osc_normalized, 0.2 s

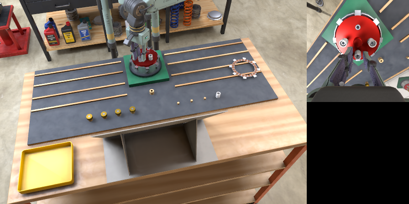R 558 -19 126, 0 0 -100, 71 71 0, 27. Base. Camera 1438 -110 926, -60 10 -79, 20 98 -3

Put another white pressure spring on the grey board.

[0.000, 0.000, 0.000, 0.000, 0.000, 0.000, 0.81, 0.000, 0.000, 0.000]
